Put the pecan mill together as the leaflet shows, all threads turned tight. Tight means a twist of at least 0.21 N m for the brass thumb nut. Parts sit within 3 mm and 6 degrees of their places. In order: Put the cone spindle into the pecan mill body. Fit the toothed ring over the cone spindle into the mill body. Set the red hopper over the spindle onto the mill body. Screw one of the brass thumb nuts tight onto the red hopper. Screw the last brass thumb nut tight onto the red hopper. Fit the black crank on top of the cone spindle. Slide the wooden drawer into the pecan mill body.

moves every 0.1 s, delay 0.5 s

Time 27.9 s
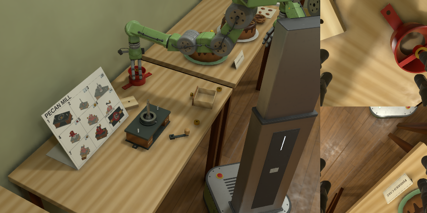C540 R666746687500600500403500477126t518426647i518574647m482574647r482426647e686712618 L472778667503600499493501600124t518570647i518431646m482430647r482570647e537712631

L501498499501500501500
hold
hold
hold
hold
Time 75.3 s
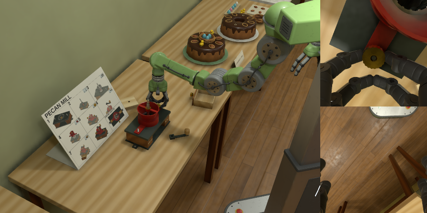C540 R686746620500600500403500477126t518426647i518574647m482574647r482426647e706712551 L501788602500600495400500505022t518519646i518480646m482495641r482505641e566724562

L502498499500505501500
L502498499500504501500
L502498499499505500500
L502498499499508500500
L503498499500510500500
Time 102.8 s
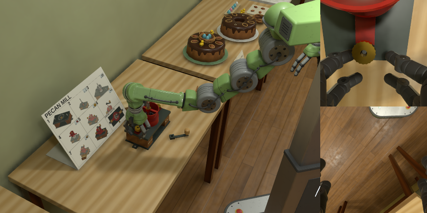C540 R686746620500600500403500477126t518426647i518574647m482574647r482426647e706712551 L480787552503600508588501453040t518523646i518466648m482477646r482523646e555728540

L492498485r500494499
L489498477r500492499
L482499475t498492499r500496500
L490498477t498486498r500499500
L511499479t499482497r500501500
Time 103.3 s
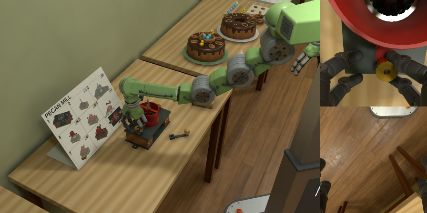C540 R687746620500600500403500477126t518426647i518574647m482574647r482426647e706712551 L473787558505600508588499452033t519527647i518478646m482477646r482529647e546720543

L525501485
L524498492t500501500
L517497503t500504501
L510499515t500505501
L509500522
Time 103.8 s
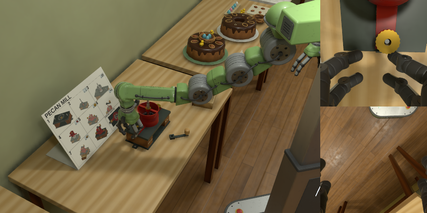C540 R686746620500600500403500477126t518426647i518574647m482574647r482426647e706712551 L471787547504600508588500452028t518521646i518477647m482477646r482522647e546720538

L516501524i500506499
L507501521i500512498
L488499519i500513497
L478497515i500508498
L480499508i500501500
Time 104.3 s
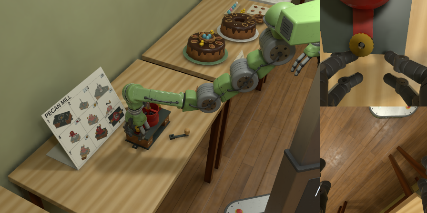C540 R686746620500600500403500477126t518426647i518574647m482574647r482426647e706712551 L478787549503600508588501452039t518523647i518468648m482477646r482523647e553726539

L487500496i500498501
L492499485r500493499
L489499477t499495499r500491498
L482499474t498492498i500499500r500496499
L491498475t498486497r500499500
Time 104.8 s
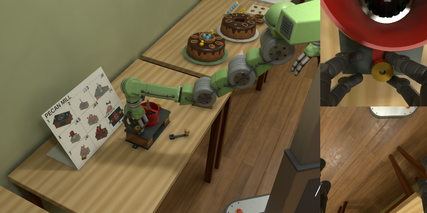C540 R687746620500600500403500477126t518426647i518574647m482574647r482426647e706712551 L474787558505600508588500452029t518525647i518480646m482477646r482529648e547721543

L511499479t499482496r500501500
L525501485t500492498
L523498491t500501500r500501500
L517497503t500504501
L510498515
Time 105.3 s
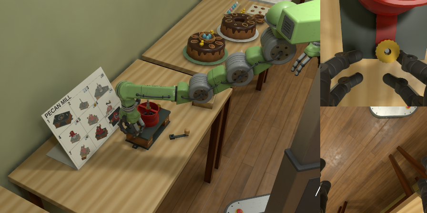C540 R687746620500600500403500477126t518426647i518574647m482574647r482426647e706712551 L469787549504600508588500452033t518526647i518477647m482477646r482522646e543717539

L510500522t500502501
L516501524
L507501521i500511498
L488499519i500513497
L478497514i500507498
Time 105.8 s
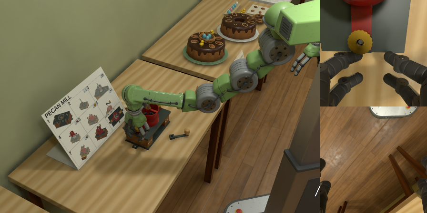C540 R687746620500600500403500477126t518426647i518574647m482574647r482426647e706712551 L477787546503600508588501452034t518522646i518472648m482477646r482523646e553726538

L480499507i500501500
L487500496i500498501
L492499485r500494499
L499499480t499495499r500492499
L504499480t498492498
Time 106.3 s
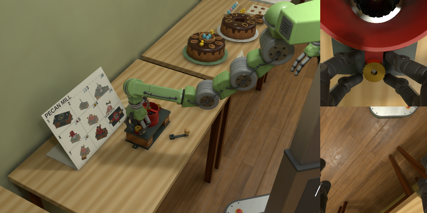C540 R687746620500600500403500477126t518426647i518574647m482574647r482426647e706712551 L476787558504600508588500452028t518523646i518479646m482477646r482525647e549723542

L504499486t498489498r500499500
Lt499490498
L501499498t499492498
Lr500501500
hold
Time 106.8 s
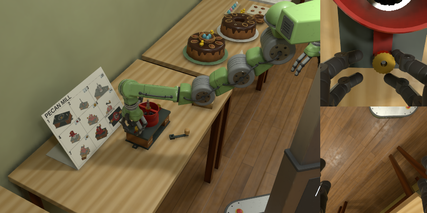C540 R687746620500600500403500477126t518426647i518574647m482574647r482426647e706712551 L474787553504600508588500452035t519528648i518477646m482477646r482522646e548721540

L501498498t500494499
L500498493t501495499
L504498487
L512499483t501497499
L514499493t501501500
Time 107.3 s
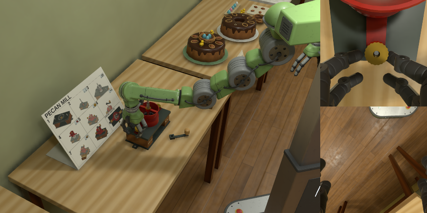C540 R686746620500600500403500477126t518426647i518574647m482574647r482426647e706712551 L474787551504600508588500452029t517523646i518477646m482477646r482523646e549722540

L510499510t500504501
L512500521t500505501i500505499
L518500523i500508498
L508500521i500512498
L487499518i500514497
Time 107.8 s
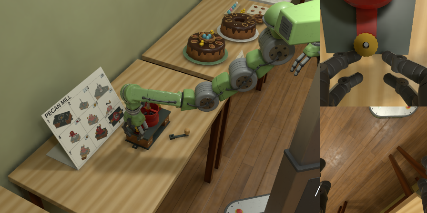C540 R686746620500600500403500477126t518426647i518574647m482574647r482426647e706712551 L477787546503600508588501452030t519518646i518473647m482477646r482523646e552726537

L477498515i500505499
L479499508i500499500
L487500497i500497501
L493499486r500492499
L490498479t499496499r500491498
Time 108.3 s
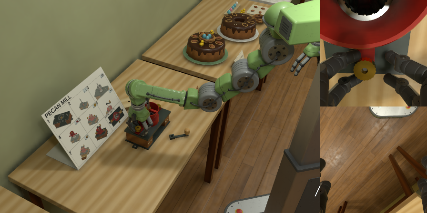C540 R687746620500600500403500477126t518426647i518574647m482574647r482426647e706712551 L478787557504600508588500452028t519523646i518478646m482477646r482523646e552725542

L483498475r500494499
L491498474t498488498r500499500
L509498477t498482497
L522501484t499486497r500502500
L522499491t500499500r500501500
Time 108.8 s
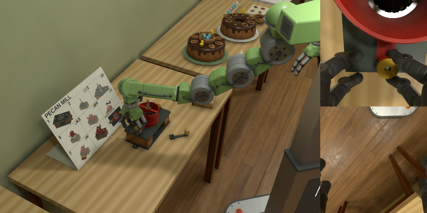C540 R687746620500600500403500478126t518426647i518574647m482574647r482426647e706712551 L473787556505599508588499452038t521532648i518478646m482477646r482523647e546719542

L516497504t500503501
L511498516t500505501
L511500523
L518502524
L507501521i500512498
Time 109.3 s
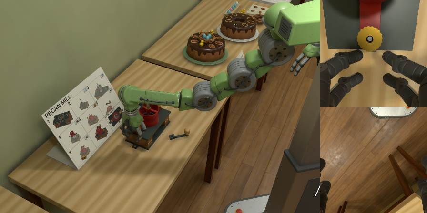C540 R686746620500600500403500477126t518426647i518574647m482574647r482426647e706712551 L476787545504600508588501452024t518518645i518478646m482477646r482523646e551725537

L487499518i500513497
L477498515i500506499
L480499508i500499500
L487499497
L492499486r500492499
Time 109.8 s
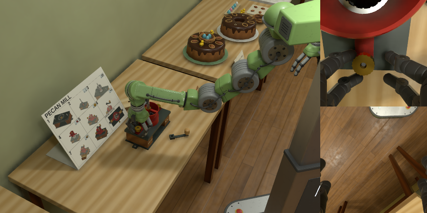C540 R686746620500600500403500477126t518426647i518574647m482574647r482426647e706712551 L481787554503600508588501452032t518523646i518474647m482477646r482523646e555728541

L490499478r500490498
L483498475t499495499r500493499
L490497474t498489498r500499500
L509498477t498482497
L523501484t499486497r500502500
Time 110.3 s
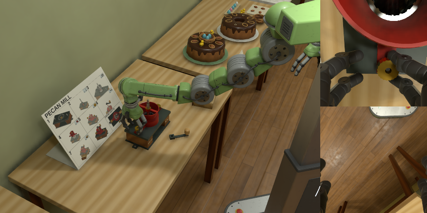C540 R687746620500600500403500477126t518426647i518574647m482574647r482426647e706712551 L473787557505599509588500452033t520527647i518478646m482477646r482527647e546720542

L523500491t500498499
L516497504t500503501r500501500
L510498516t501505501
L511499523
L517501524i500508499
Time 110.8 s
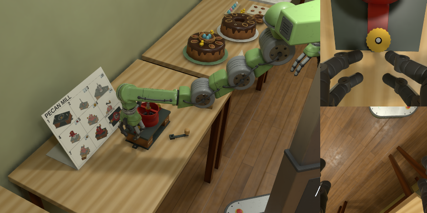C540 R686746619500600500403500477126t518426647i518574647m482574647r482426647e706712551 L474788546504600508588501452026t518519646i518477646m482477646r482522646e549723537

L507501520i500512498
L487500518i500513498
L477498515i500505499
L479499508i500499500
L487499497
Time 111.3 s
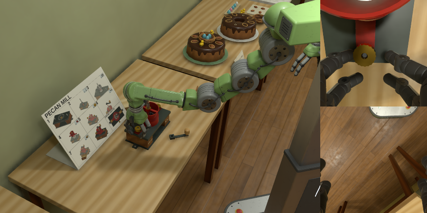C540 R686746620500600500403500477126t518426647i518574647m482574647r482426647e706712551 L480787553503600508588501452038t519523646i518468648m482477646r482523646e555728540

L493499486r500492499
L499499481r500490498
L505499480t498496499r500493499
L505499485t498492499r500499500
L502499492t498492499
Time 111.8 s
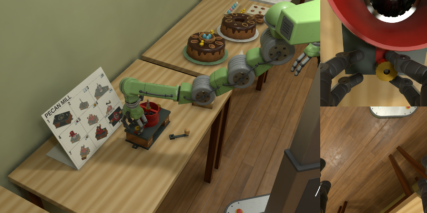C540 R687746620500600500403500477126t518426647i518574647m482574647r482426647e706712551 L473787558505600508588500452031t520526647i518478646m482477646r482530648e547720543

Lt498494499r500502500
hold
Lr500501500
L500498497
L499499491
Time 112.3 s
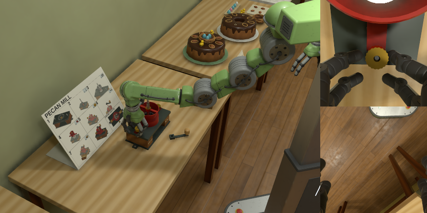C540 R686746620500600500403500477126t518426647i518574647m482574647r482426647e706712551 L475787552504600508588501452031t519524647i518477646m482477646r482521646e549723540

L503499485
L512499483t501497499
L514499493t501501500
L510499510t501503500
L512500521i500505499
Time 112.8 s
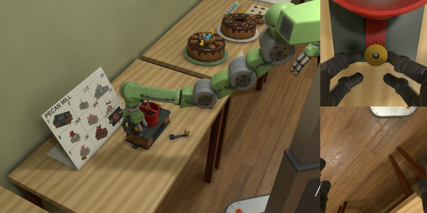C540 R687746620500600500403500477126t518426647i518574647m482574647r482426647e706712551 L474787550504600508588500452029t517522647i518477646m482477646r482523646e549722539

L518500523t500502501i500508499
L507500521i500512498
L487499519i500514497
L477498515i500506499
L479499508i500499500
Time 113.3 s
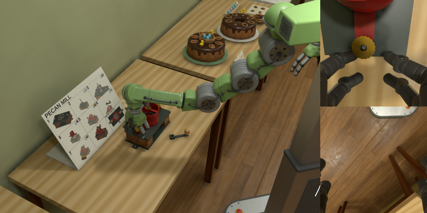C540 R686746620500600500403500477126t518426647i518574647m482574647r482426647e706712551 L478787550503600508588501452038t518522646i518468648m482477646r482523646e554726539

L486500497i500497501
L493499486r500492499
L490499478r500490498
L483499475t498495498r500493499
L490498474t498489497r500499500
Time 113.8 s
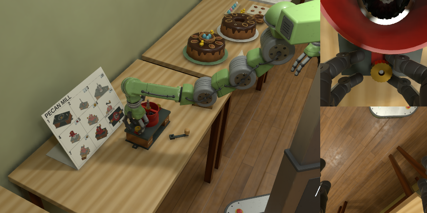C540 R687746620500600500403500477126t518426647i518574647m482574647r482426647e706712551 L474787558505600508588500452028t518524647i518480646m482477646r482530647e547720543

L509498477t498482496
L523501486t499486496
L523499494t500499500
L517497505t501503501r500501500
L511498514t501505502
